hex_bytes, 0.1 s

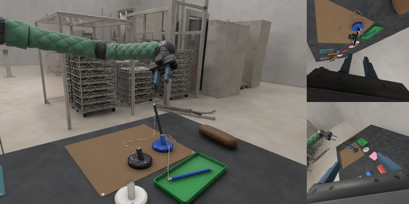R -358 21 235, 81 42 42, 36 20 -91, 110. L 36 132 734, -10 52 -85, 84 -41 -35, 34. Camera 333, 1 28 96, 100 -4 0

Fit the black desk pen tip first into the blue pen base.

8008008018008008000007F58007ED800800800B19
